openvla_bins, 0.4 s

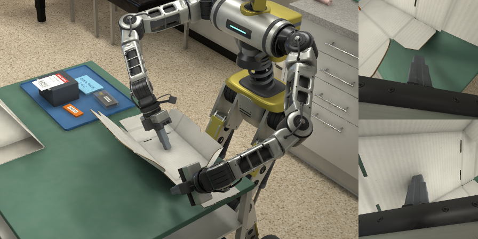R -42 89 1798, 39 90 18, 54 -7 -84, 0. L -11 207 1566, -57 28 77, 35 93 -7, 0. Base. Camera 1093, 4 -83 -56

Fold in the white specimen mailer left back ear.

128 128 128 128 128 128 0 126 111 150 128 128 128 0 128 128 128
